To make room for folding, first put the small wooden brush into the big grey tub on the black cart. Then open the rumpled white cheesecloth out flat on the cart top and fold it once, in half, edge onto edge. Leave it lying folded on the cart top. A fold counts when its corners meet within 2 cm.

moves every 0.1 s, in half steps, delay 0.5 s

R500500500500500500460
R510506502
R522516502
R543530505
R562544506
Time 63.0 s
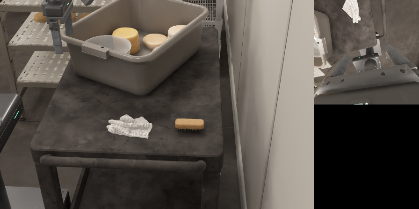C535 R431653552500600500493500400110e332590571

R576554508
R582558509
R584560510
R586560509
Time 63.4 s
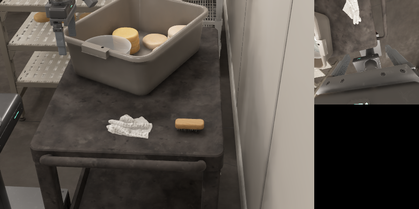C535 R436656552500600500493500400097e337590570

R586560509
R584560510
R583560508
R583560508
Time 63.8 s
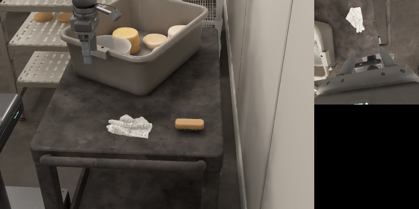C535 R453668554499600500493500400070e355591568

R584560510
R586560509
R585560508
R583560508
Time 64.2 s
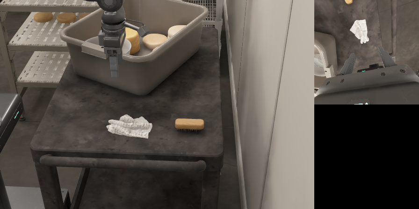C535 R471681556499600500493500400070e375596567

R584560510
R584562510
R586560509
R585560508
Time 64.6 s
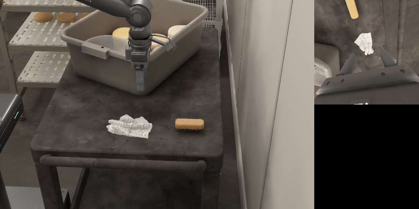C535 R489694558499600500493500400070e394605566

R576564508
R562568506
R540560504
R519548501
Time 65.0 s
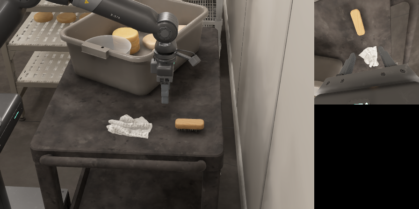C535 R507708560499600500493500400070e412619566

R504528500
R500512500
hold
hold
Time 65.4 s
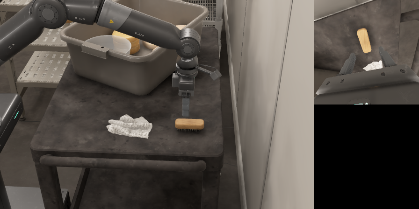C535 R520721562499600500493500400070e425634566

hold
R498502501500500500492
R499512503
R500524504
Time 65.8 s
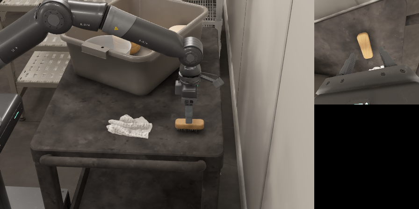C535 R521725562500600500493500400070e426635566

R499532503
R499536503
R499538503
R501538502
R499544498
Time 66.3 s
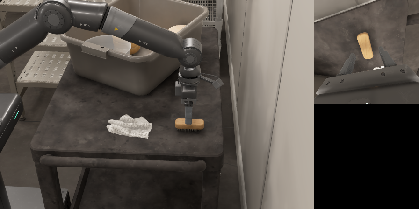C535 R521728562500600500493500400063e426636566

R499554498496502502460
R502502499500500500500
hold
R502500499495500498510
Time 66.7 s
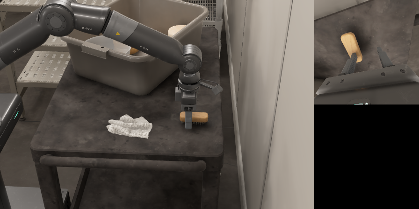C535 R521732563501600502493502400062e427638566

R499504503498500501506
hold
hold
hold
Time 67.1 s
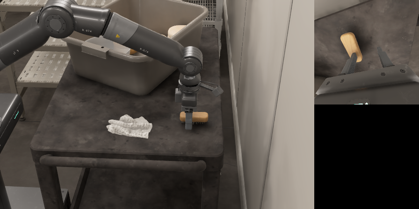C535 R521732563501600504493504400055e427638565

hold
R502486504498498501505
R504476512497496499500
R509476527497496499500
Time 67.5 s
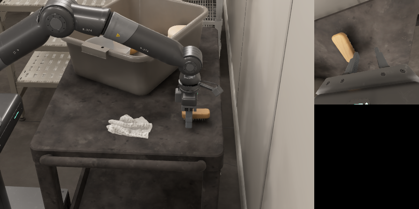C535 R521733563500600503493503400057e427638565

R513484538498494501500
R517496550498494501500
R518502552498494501500
R517504545498496501500
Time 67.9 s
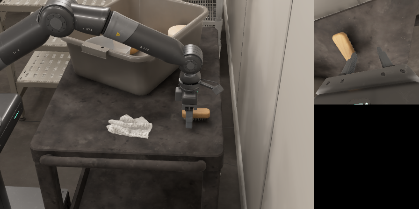C535 R522730564500600502495502400061e427637566

R511504530497496499500
R506502515
hold
hold
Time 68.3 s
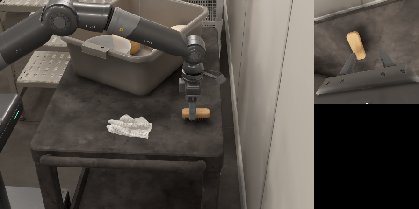C535 R525728574500600500499500400066e429640571

hold
R503512501500502500496
R504524503503504501500
R503534501
